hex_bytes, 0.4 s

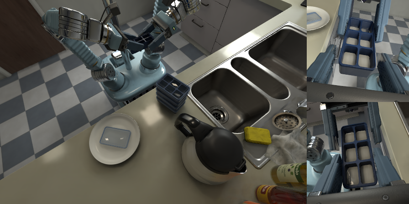R -95 367 469, 66 63 40, 52 -1 -85, 51. L -55 382 496, -79 38 -48, -52 0 85, 71. Camera 1368, -6 88 48, 100 7 0

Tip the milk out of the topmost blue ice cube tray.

8008008008008008007F689B7F07E68123CA7EF4FD
